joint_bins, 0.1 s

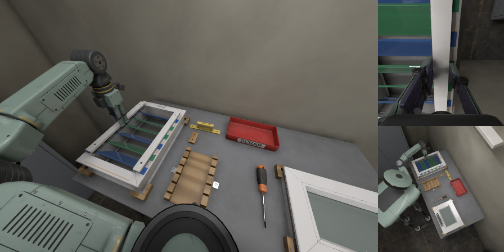R joints -77 106 80 88 73 100 11, 686 277 111, 1 0 -100, 41 91 0, 27. Torso joints 575. Base. Head -4 44. Camera 238 -6 488, 72 -5 -70, -7 -100 0

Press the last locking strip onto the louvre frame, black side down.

128 127 129 129 129 127 128 2 128 128 128 128 128 128
